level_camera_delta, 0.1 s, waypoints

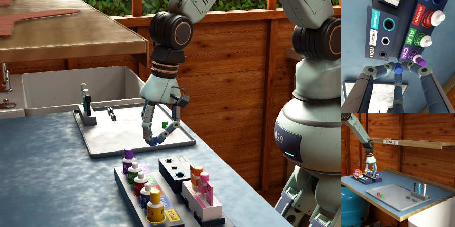R -45 405 1037, -18 98 -4, -98 -18 -6, 14, tips 0 -15 146, 13 8 147, -13 7 146. Base. Camera 512, 0 32 95, 100 1 0

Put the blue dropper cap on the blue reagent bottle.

R500490440498500502486t500513494i484489490m516492491 B501499500
